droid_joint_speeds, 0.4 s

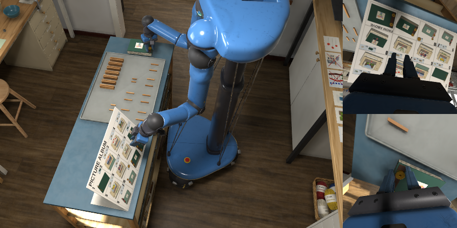R joints 24 -4 107 0 -103 35, 379 -351 54, 0 0 -100, 87 50 0, 32. L joints 49 -6 133 23 -106 -39, 371 422 210, 50 0 -87, 0 100 0, 22. Torso joints 802. Base. Camera 155 1089 1510, 3 -54 -84, -100 -6 1

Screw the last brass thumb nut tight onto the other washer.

[0.01, -0.01, 0.01, 0.00, 0.00, -2.19, 0.66, 0.00, 0.00, 0.00, 0.00, 0.00, 0.00, 0.77, 0.000, 0.000, 0.000, 0.000]
